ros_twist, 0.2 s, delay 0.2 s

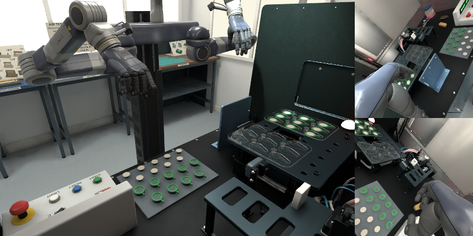R 436 -323 1113, 1 4 -100, 93 37 2, 19, tips 17 23 106, 17 70 107, 6 44 74, -10 40 66, -21 39 59. L 310 210 1176, 0 1 -100, -88 47 0, 96, tips 15 12 123, 21 -106 124, 4 -106 125, -13 -107 122, -28 -104 102. Base. Camera 937 -563 1323, -72 54 -44, 60 80 0

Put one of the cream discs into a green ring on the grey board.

right_twist: {linear: {x: -0.010, y: -0.003, z: -0.007}, angular: {x: 0.01, y: 0.02, z: 0.00}}
right_gripper: {position: 0.019}
right_thumb: {thumb_x: 0.000, thumb_y: 0.000, thumb_z: 0.000}
right_index: {index_x: 0.000, index_y: 0.000, index_z: 0.000}
right_middle: {middle_x: 0.000, middle_y: 0.000, middle_z: 0.000}
right_ring: {ring_x: 0.000, ring_y: 0.000, ring_z: 0.000}
right_little: {little_x: 0.000, little_y: 0.000, little_z: 0.000}
left_twist: {linear: {x: 0.000, y: 0.000, z: 0.000}, angular: {x: 0.00, y: 0.00, z: 0.00}}
left_gripper: {position: 0.096}
left_thumb: {thumb_x: 0.000, thumb_y: 0.000, thumb_z: 0.000}
left_index: {index_x: 0.000, index_y: 0.000, index_z: 0.000}
left_middle: {middle_x: 0.000, middle_y: 0.000, middle_z: 0.000}
left_ring: {ring_x: 0.000, ring_y: 0.000, ring_z: 0.000}
left_little: {little_x: 0.000, little_y: 0.000, little_z: 0.000}
cmd_vel: {linear: {x: 0.000, y: 0.000}, angular: {z: 0.00}}
